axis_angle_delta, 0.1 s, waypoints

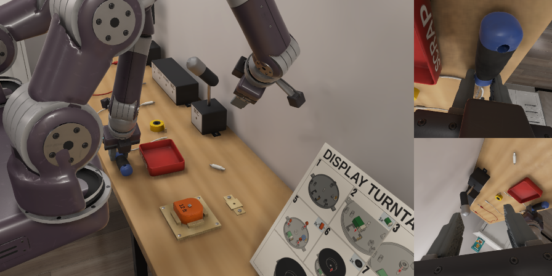R 522 -41 1165, 32 69 -65, -73 -26 -63, 62. L 354 289 880, 7 46 -88, -98 19 2, 27. Base. Camera -80 -723 1589, 51 69 -52, 81 -58 1

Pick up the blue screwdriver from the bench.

right position: 0.0 0.0 0.0
left position: 0.0 -0.1 0.1; rotation: -0.17 -0.38 -0.91 0.6; gripper: 1.6
base: 0.0 0.0 0.0
